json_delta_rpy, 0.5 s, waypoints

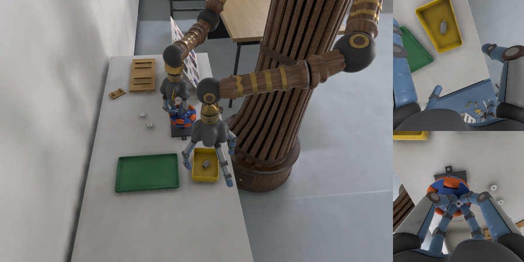R 659 -139 123, -1 1 -100, -7 -100 -1, 16, tips 0 -18 178, 18 0 177, 0 18 177, -18 0 178. L 791 178 183, 7 15 -99, -92 39 -1, 148, tips 0 84 179, 146 0 158, 0 -84 179, -146 0 157. Base. Camera 1259 535 991, -49 -45 -75, -69 72 2

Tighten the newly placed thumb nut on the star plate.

{"right": {"position": {"x": 0.3, "y": 0.2, "z": 1.5}, "rotation": {"roll": -0.4, "pitch": -0.7, "yaw": -24.2}, "grip": 0.11, "thumb": {"thumb_x": 0.0, "thumb_y": -2.4, "thumb_z": -0.4}, "index": {"index_x": 2.2, "index_y": -0.3, "index_z": -0.3}, "middle": {"middle_x": 0.1, "middle_y": 3.2, "middle_z": -0.3}, "ring": {"ring_x": -2.4, "ring_y": 0.2, "ring_z": -0.2}}, "left": {"position": {"x": -0.1, "y": 0.0, "z": 0.2}, "rotation": {"roll": 0.1, "pitch": 0.0, "yaw": 0.0}, "thumb": {"thumb_x": 0.0, "thumb_y": 0.1, "thumb_z": 0.0}, "index": {"index_x": 0.6, "index_y": 0.0, "index_z": -0.1}, "middle": {"middle_x": 0.0, "middle_y": 0.4, "middle_z": 0.0}, "ring": {"ring_x": 0.2, "ring_y": 0.0, "ring_z": 0.7}}, "base": {"forward": 0.1, "left": 0.0, "turn_left": 0.0}}
